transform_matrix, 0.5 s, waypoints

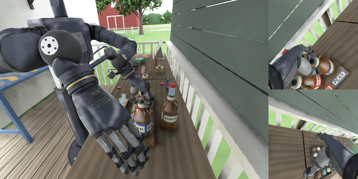R 631 -441 347, 0 0 -100, 95 -30 0, 96, tips 15 -26 115, 21 120 115, 4 120 116, -13 121 113, -28 116 93. L 571 -137 235, 0 -1 -100, -100 1 0, 49, tips 15 -15 124, 24 -78 125, 7 -79 125, -10 -40 66, -22 -39 59. Base. Camera 753 -597 583, -37 80 -48, 92 39 -6
right matrix: 0.301 0.954 0.002 0.631 0.954 -0.301 0.003 -0.441 0.004 0.001 -1.000 0.347; gripper: 0.096; thumb: 0.015 -0.026 0.115; index: 0.021 0.120 0.115; middle: 0.004 0.120 0.116; ring: -0.013 0.121 0.113; little: -0.028 0.116 0.093
left matrix: -0.010 -1.000 0.004 0.571 -1.000 0.010 -0.008 -0.137 0.008 -0.004 -1.000 0.235; gripper: 0.049; thumb: 0.015 -0.015 0.124; index: 0.024 -0.078 0.125; middle: 0.007 -0.079 0.125; ring: -0.010 -0.040 0.066; little: -0.022 -0.039 0.059
base: 0.000 0.000 0.000

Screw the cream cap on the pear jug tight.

right matrix: 0.301 0.954 0.002 0.630 0.954 -0.301 0.003 -0.441 0.003 0.002 -1.000 0.347; little: -0.028 0.117 0.093
left matrix: 0.054 -0.999 0.000 0.572 -0.999 -0.054 -0.002 -0.136 0.002 0.000 -1.000 0.234; gripper: 0.048; thumb: 0.015 -0.014 0.124; middle: 0.006 -0.078 0.125; little: -0.021 -0.039 0.059
